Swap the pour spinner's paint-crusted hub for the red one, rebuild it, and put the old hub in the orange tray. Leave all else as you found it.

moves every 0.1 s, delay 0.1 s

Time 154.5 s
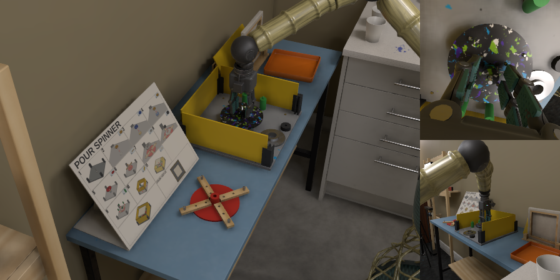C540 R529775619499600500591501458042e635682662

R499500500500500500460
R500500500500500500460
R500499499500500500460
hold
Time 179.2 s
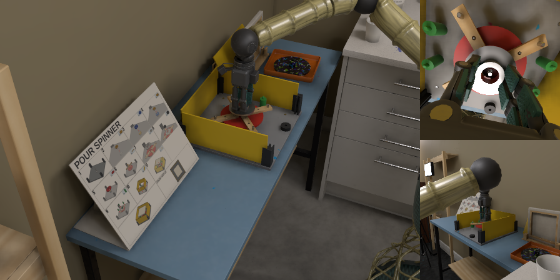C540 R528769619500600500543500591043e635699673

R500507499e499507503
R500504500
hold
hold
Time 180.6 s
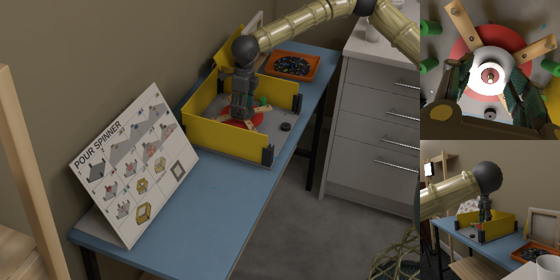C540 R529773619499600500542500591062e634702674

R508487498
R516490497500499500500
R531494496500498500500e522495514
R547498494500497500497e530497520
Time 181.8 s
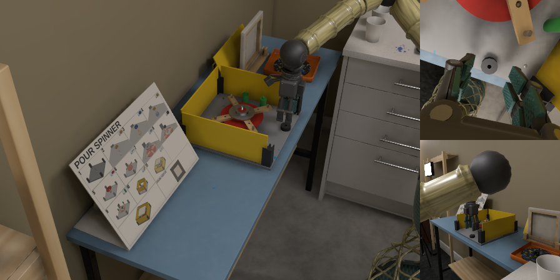C540 R567776613499600500535500594059e659700689

hold
hold
hold
hold
hold
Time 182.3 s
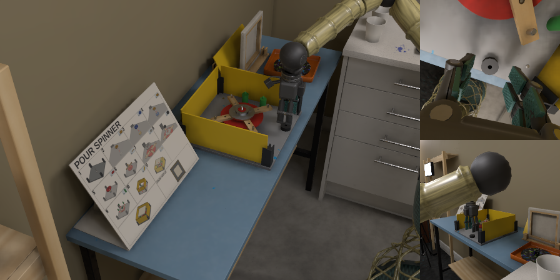C540 R567777613499600500535501594059e658701689

R500500499
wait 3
R500506499500500500489
R500513500
R500520500
R500522500e495510502
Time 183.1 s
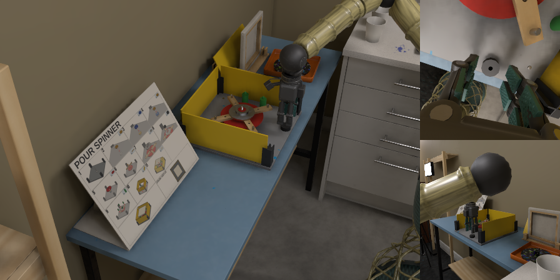C540 R567780613499600500535501594048e658701689

R500518499e496509502
R500511499e497506501
R500504500
hold
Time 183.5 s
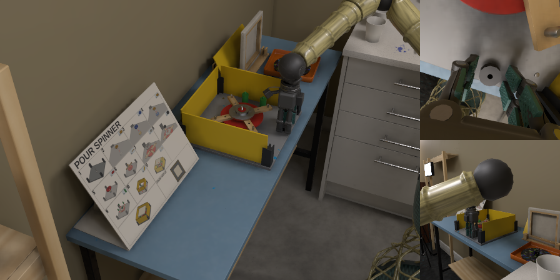C540 R567788613500600500535501594048e656705689

hold
R500500499500499500460
R500500499500500500460
R500500499500500500460
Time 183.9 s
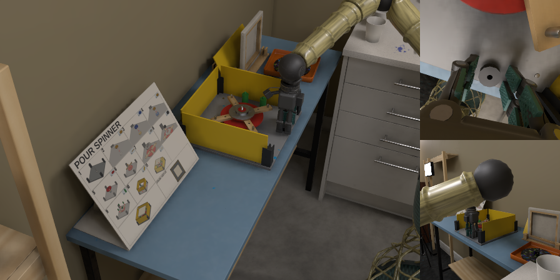C540 R567788613499600500535501594046e656705690

R500500499500500500490
R500500500500500500490
R500500500501500500490
hold
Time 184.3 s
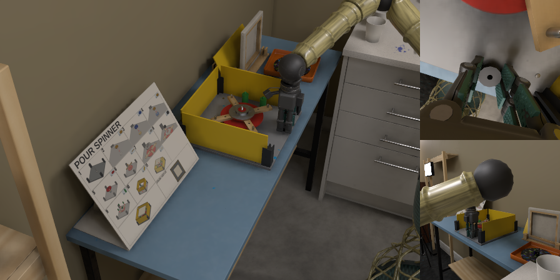C540 R567788613499600500535501594033e656705689

R500500499500500500500
hold
hold
hold
R500493499
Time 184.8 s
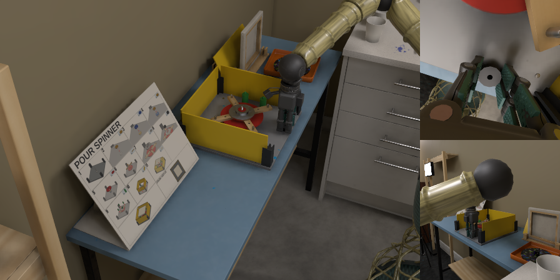C540 R567788613499600500535500594033e656705689

R500485500
R496475500500499500500
R490468501500497500500e499490495
R476463502500494500500e491491491
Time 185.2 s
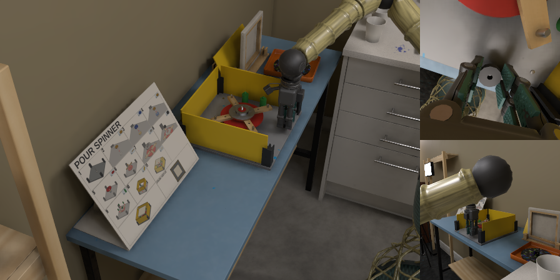C540 R566782613499600500534500594033e657702689

R463463505500490500500e482491486
R453470506500488500500e474494482
R448477506501487500500e469498480
R448487507501487500500e467503480
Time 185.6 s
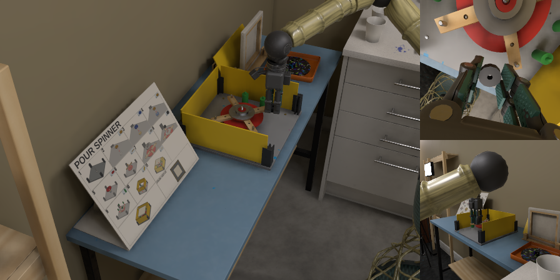C540 R552767615500600499521501598033e650698683

R451496506500487501500e468506481
R462501505500490501500e476507486
R475501503501493501500
R488500502
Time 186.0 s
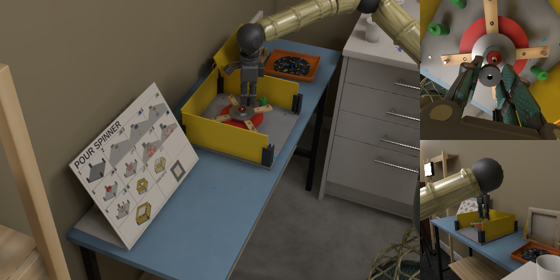C540 R532763618501600499504501600033e637701675

hold
hold
hold
hold
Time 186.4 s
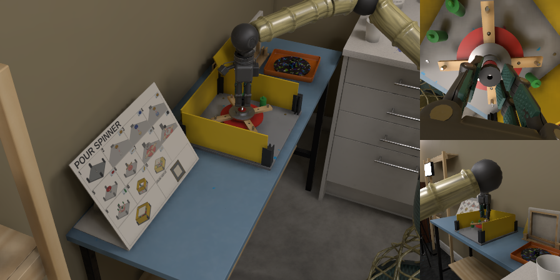C540 R529763619500600500501500600033e635701674

R500500499
R500502499
R499504499
R499507500
R500509500
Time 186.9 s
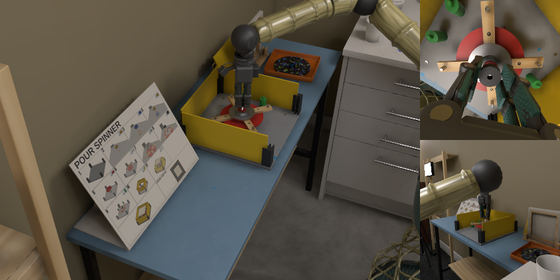C540 R528764619500600500501500600033e635701674

R500508499
R500505499
R500502499
hold
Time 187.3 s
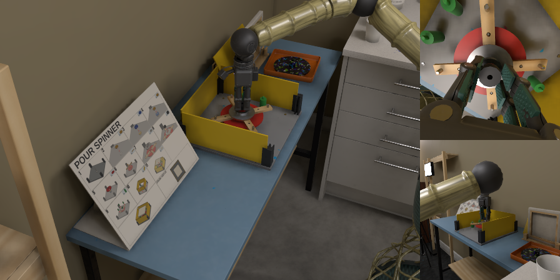C540 R528768619500600500501500600033e634702674

hold
R500502500
R500504499
R500504499
R500503499500501500500
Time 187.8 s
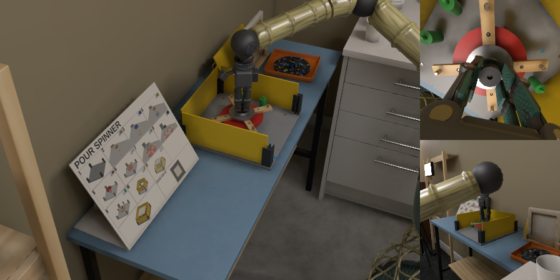C540 R528769619500600500501500600033e634703674

R500503499500507500500
R500503499500517500500e500500500
R500503499500533500500
R500503499500546500500e501491496
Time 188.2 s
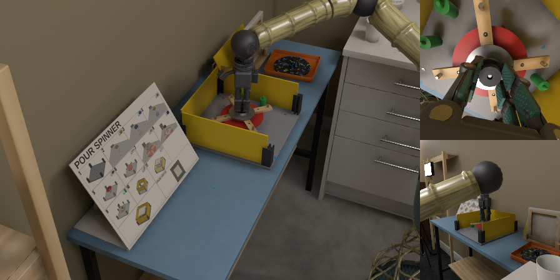C540 R528769619500600500513500599033e634702674

R500503499500553500500
R499503499500554500500e501487494
R499503499500555500500
R499503499500554500500e501486492
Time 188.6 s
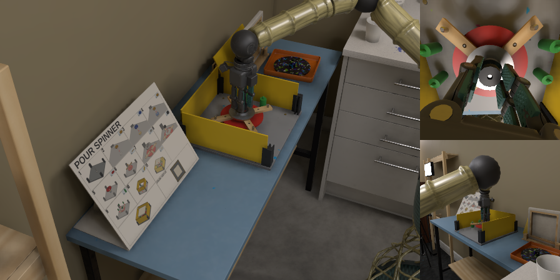C540 R528769619500600500576500565033e635697672

R499503499501554500500
R499503499500554500500e501485491
R499503499500554500500e501486491
R499503499501554500500
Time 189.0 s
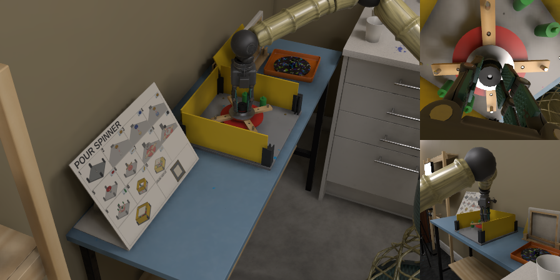C540 R529769619500600499600500491033e636690668

R499503499501555500500e500482487
R499503499500554500500
R499503499500554500500e500482485
R499503499501554500500
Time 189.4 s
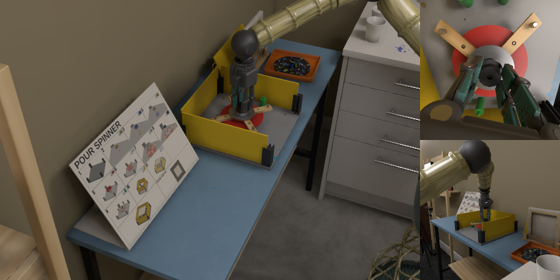C540 R529769619499600499562500422033e636682663

R499503499500554500500e499481483
R499502499500554500500
R499502500501554500500e498481479
R499502500501554500500
